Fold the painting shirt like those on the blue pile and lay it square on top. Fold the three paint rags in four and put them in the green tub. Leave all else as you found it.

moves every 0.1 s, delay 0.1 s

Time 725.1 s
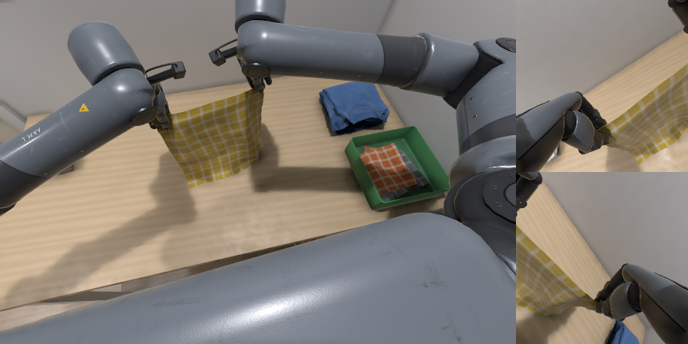C563 R501604357525596489461521590000t515545623i524551625m506551626r487547621e587563318 L448610338508598481534479408000t514461624i524450625m506450626r487453621e390579260

R494511515501500502500 L494510515502500500500
R494512515 L493512515
R495512515501501501500 L493513515501500501500
R495512514501501502500 L494513514502500501500
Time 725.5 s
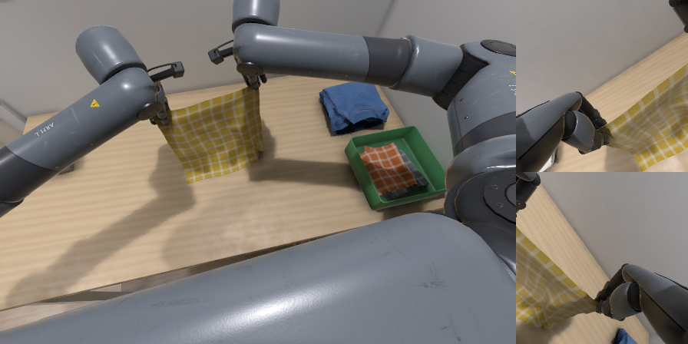C563 R498609365523597489461520590000t515545623i524551625m506551626r487547621e583565320 L445615346507598482534481408000t514461624i524450625m506450626r487453621e392580262

R495513513501500502500 L494513513e505507501
R495514513 L494513513
R495514513502500501500 L494514512501500500500
R495514513502500502500 L494514512502500501500
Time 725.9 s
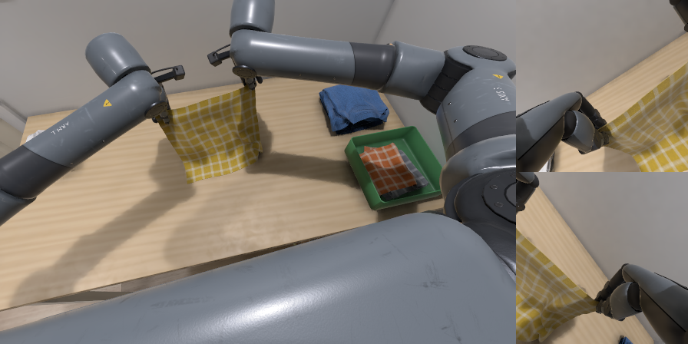C563 R495615371521597490461518590000t515544623i524551625m506551626r487547621e580568320 L442621352507598484534482408000t514461624i524450625m506450626r487453621e394583263

R496514512501500502500 L495514511
R497514511 L496514511502500500500
R497514509501500502500 L496514510
R497513508 L495514508501500501500
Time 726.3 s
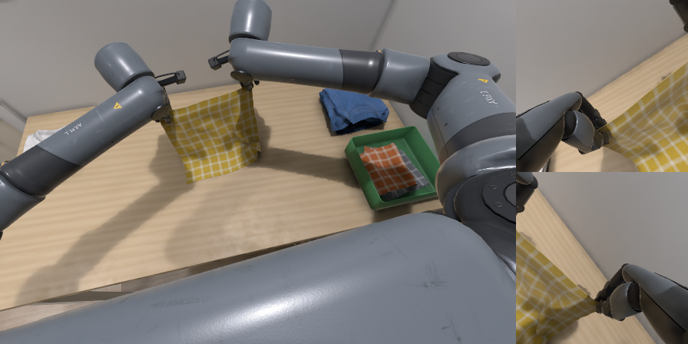C563 R494621376519598491461516590000t515544623i524551625m506551626r487547621e578571320 L441627356507599486534485407000t514461624i524450625m506450626r487453621e396584264

R497512507 L496512507501500501500
R498510506501500501500 L497510506
R499507505 L498508504
R499505504 L499505503501500500500
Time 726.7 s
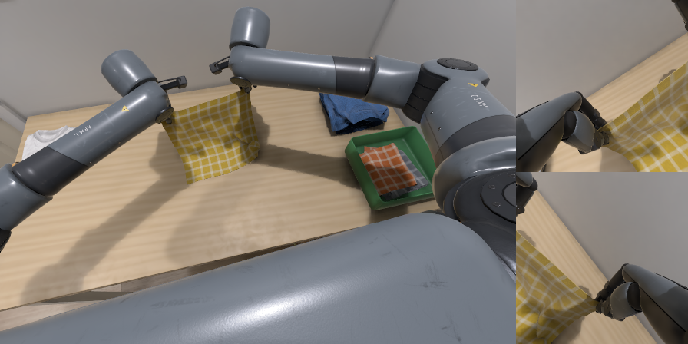C563 R493626378517598492460515591000t515544623i524551625m506551626r487547621e576572320 L439632359506599487534485407000t514461624i524450625m506450625r487453621e397585264

L499502501
L499501500
hold
hold
R501500500
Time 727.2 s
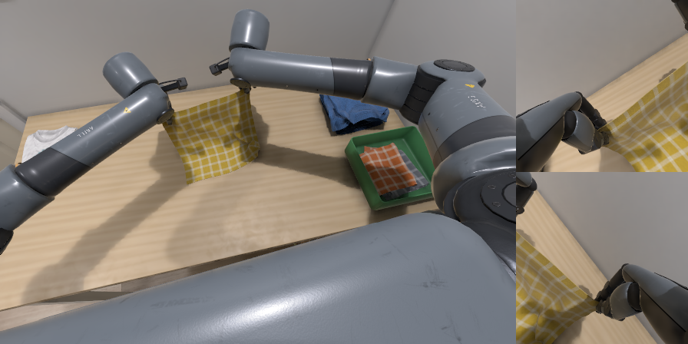C563 R492627379517598492460514591000t515544623i524551625m506551626r487547621e576573320 L439633360506599487534486407000t514461624i524450625m506450625r487453621e397586264

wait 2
R500498500 L500498500
R499495501501501501500 L499495500501500501500
R498491503502501501500 L499492502502500501500
R498488504502500501500 L499490503502500501500
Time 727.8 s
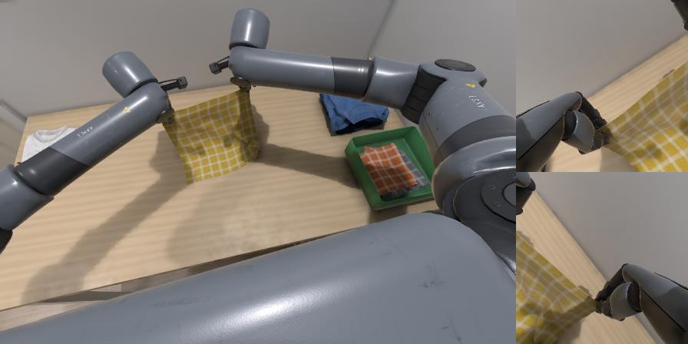C563 R492625379516598493461513591000t515544623i524551625m506551626r487547621e576573320 L439631360505599488534487407000t514461624i524450625m506450625r487453621e397586264

R497486505503500502500e501493502 L499489503503500501500
R497486506503500502500 L498488504503500502500
R497487506504500502500 L498489504503500502500
R497488507504500502500 L499490505503500501500
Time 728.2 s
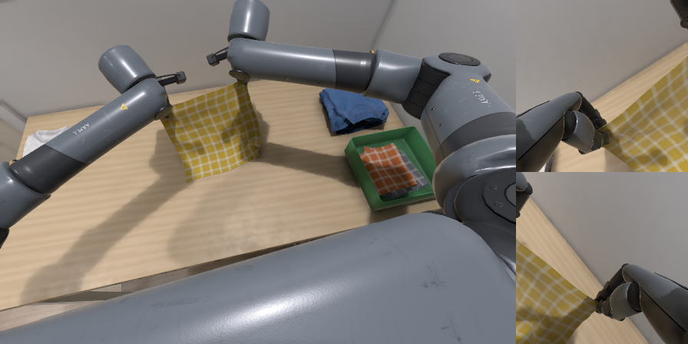C563 R490619382514599498461508592000t515544623i524551625m506551626r487547621e576570321 L438626362503600493535492407000t514461624i524450625m506450625r487453621e397584265

R497490507504500501500 L499492505504500501500
R497492507503500501500 L499494505504500502500
R496494507504500502500 L498496504504500502500
R496495507505500503500 L498496505504500502500
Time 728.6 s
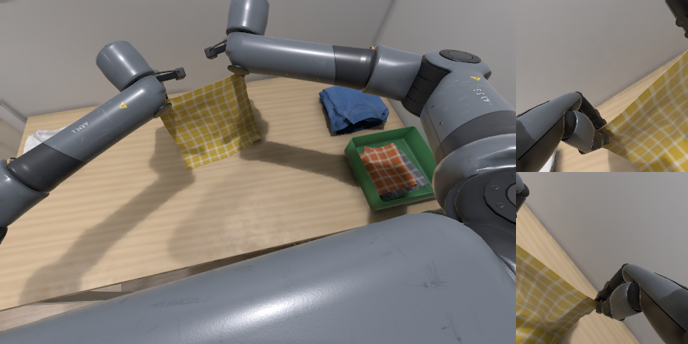C563 R489616385512599502461503592000t515544623i524551625m506551626r487547621e575570322 L438624364501600498535498406000t514461624i524450625m506450625r487453621e396584265

R497496507505500502500 L498497505504500502500
R497496507505500502500 L498497505505500502500
R497497508504500502500 L498498505505500502500
R497498507504500502500 L498498505504500502500
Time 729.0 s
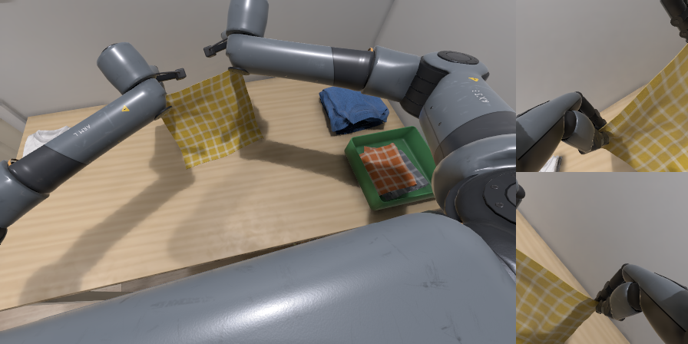C563 R487614389509599510461494592000t515544623i524551625m506551626r487547621e575571322 L436622367497600505535506406000t514461624i524450625m506450625r487453621e396584265

R497499506504500502500 L498499505504500501500
R498500505503500501500 L498499503503500501500
R500500503502500501500 L499500501
R500499501
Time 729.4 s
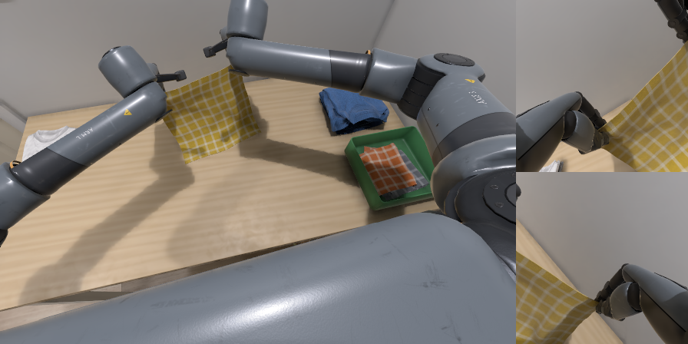C563 R486614391507599514461490592000t515544623i524551625m506551626r487547621e574571321 L436622368496600509535510407000t514461624i524450625m506450625r487453621e396584265

L500500500
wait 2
L499500500
R499501502 L499501502
R499503503500499500500 L498503503
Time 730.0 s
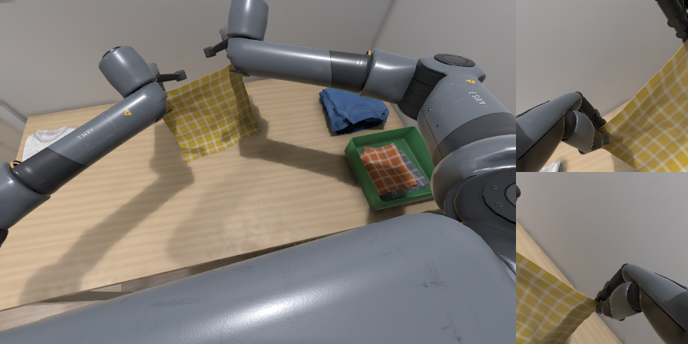C563 R486614392506599514461489591000t515544623i524551625m506551626r487547621e574571321 L435622369496599509535510407000t514461624i524450625m506450625r487453621e396584265

R498506505500498500500 L498505505501499500500e501498503
R497508506500498500500 L497507507501498500500
R496509507500498500500 L496508508500498501500
R495510507500497500500 L496510508500498500500
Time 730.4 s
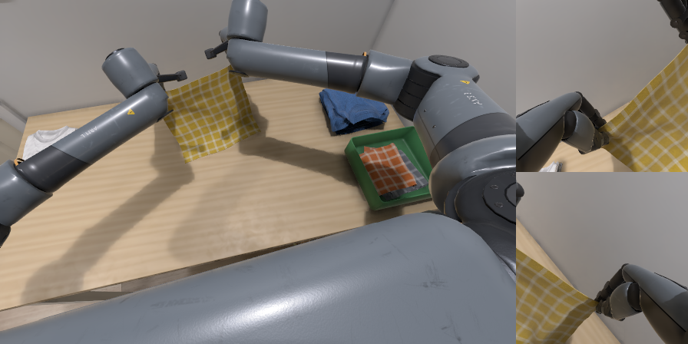C563 R485617394506599514458490590000t515544623i524551625m506551626r487547621e572572322 L434625372495599510537511408000t514461624i524450625m506450625r487453621e398584266

R496512508500497501500 L496511508500498500500
R496513508500497501500 L496513508500497500500
R496515507 L496513508
R496515507501499501500 L496513508501499500500
